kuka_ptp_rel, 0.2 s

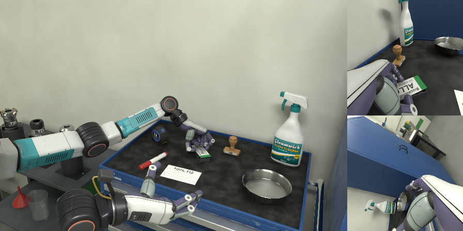R joints 40 -14 -5 143 -5 -97 103, 523 -98 1162, 74 67 9, 65 -66 -38, 93, tips 15 -10 122, 21 103 119, 4 105 123, -13 105 119, -28 101 98. L joints 81 27 -23 34 68 -75 -4, 758 287 974, -5 -55 -83, -100 9 0, 15, tips 17 -23 104, 17 -73 105, 7 -33 79, -8 -30 72, -17 -31 64. Torso joints 321. Camera 336 -606 1560, 30 86 -40, 95 -32 2

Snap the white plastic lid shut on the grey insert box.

L: PTP_REL {A1 1.64, A2 -0.61, A3 -0.93, A4 -2.17, A5 -0.59, A6 -0.60, A7 -3.26}
L: GRIP(0.0)
